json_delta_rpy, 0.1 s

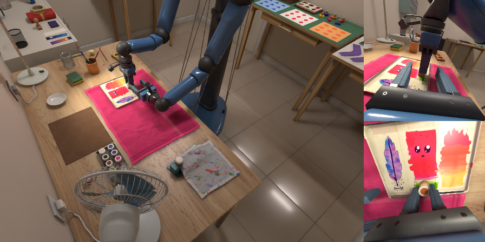R 545 -117 799, -1 1 -100, -3 -100 -1, 29. L 549 -34 838, 0 -100 -7, -100 0 0, 60. Base. Camera 1043 797 1656, -47 -44 -76, -73 69 5

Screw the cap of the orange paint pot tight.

{"right": {"grip": 0.27}}
